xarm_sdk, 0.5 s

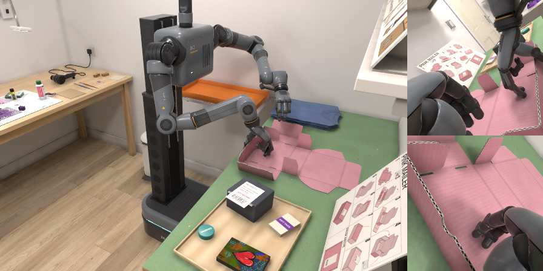R 486 -102 29, -21 -10 -97, 87 43 -23, 77, tips 17 1 124, 28 97 124, 6 93 124, -13 41 66. L 518 94 116, 21 -32 -92, -49 78 -38, 24, tips 17 -26 124, 25 -67 125, 6 -67 125, -13 -40 67. Base. Camera 904 -1203 741, -47 74 -49, 85 53 1
right.set_servo_cartesian([486.4, -102.2, 29.1, -166.4, -0.3, 116.3])
right.set_gripper_position(685)
right.move_thumb(17.1, 1.0, 123.7)
right.move_index(28.2, 97.2, 123.9)
right.move_middle(5.6, 92.6, 124.2)
right.move_ring(-13.2, 40.6, 65.6)
left.set_servo_cartesian([517.5, 94.1, 116.0, -157.7, 0.6, -147.6])
left.set_gripper_position(215)
left.move_thumb(16.9, -26.3, 123.7)
left.move_index(25.4, -67.3, 124.8)
left.move_middle(5.6, -67.0, 124.5)
left.move_ring(-13.1, -40.3, 67.1)
base.move(0.0, 0.0, 0.0)

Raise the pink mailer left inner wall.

right.set_servo_cartesian([482.1, -104.7, 16.4, -163.3, -0.1, 116.4])
right.set_gripper_position(661)
right.move_thumb(16.9, 2.3, 124.0)
right.move_index(27.2, 92.6, 124.9)
right.move_middle(5.6, 93.1, 124.3)
right.move_ring(-13.2, 40.6, 65.7)
left.set_servo_cartesian([522.6, 124.6, 111.7, -156.5, 0.1, -158.4])
left.set_gripper_position(211)
left.move_thumb(17.0, -26.5, 123.7)
left.move_index(25.5, -67.0, 124.5)
left.move_middle(5.6, -66.6, 124.1)
left.move_ring(-13.1, -39.6, 66.6)
